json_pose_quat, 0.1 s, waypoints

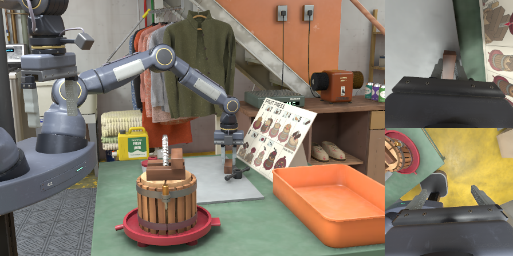R 380 -300 1154, 0 0 -100, 0 -100 0, 110. L 503 571 816, 0 0 -100, 98 21 0, 28. Base. Camera 930 -1017 1314, -33 92 -22, 94 34 -2
{"right": {"position": [0.380, -0.300, 1.154], "rotation": [0.000, 1.000, 0.000, -0.001], "gripper": 0.110}, "left": {"position": [0.503, 0.571, 0.816], "rotation": [0.000, -0.630, -0.777, 0.003], "gripper": 0.028}, "base": [0.000, 0.000, 0.000]}

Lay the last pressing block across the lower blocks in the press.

{"right": {"position": [0.381, -0.300, 1.154], "rotation": [0.000, 1.000, 0.000, 0.000]}, "left": {"position": [0.503, 0.570, 0.835], "rotation": [-0.001, -0.627, -0.779, 0.004], "gripper": 0.000}}
